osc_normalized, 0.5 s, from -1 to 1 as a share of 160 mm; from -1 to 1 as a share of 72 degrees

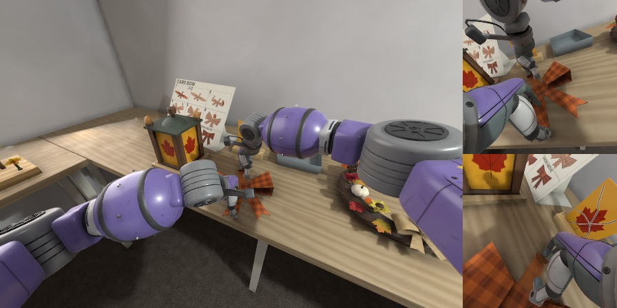R 652 -48 5, -28 -3 -96, 95 10 -28, 29, tips 16 17 107, 16 78 107, 6 44 75, -10 40 66. L 504 -13 16, -2 -21 -98, -99 11 0, 32, tips 15 -14 124, 15 -79 125, 6 -44 74, -10 -40 66. Base. Camera 206 0 403, 83 0 -56, 0 -100 0

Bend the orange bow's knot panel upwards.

[-0.016, -0.003, 0.086, -0.007, 0.038, -0.001, 0.41, 0.000, 0.000, 0.000, -0.001, -0.013, 0.004, 0.000, 0.000, 0.000, 0.000, 0.000, 0.000, 0.000, 0.000, 0.000, 0.000, 0.000, 0.000, 0.36, 0.006, 0.000, -0.001, 0.000, 0.000, 0.000, 0.000, 0.000, 0.000, 0.000, 0.000, 0.000, 0.000, 0.000, 0.000]
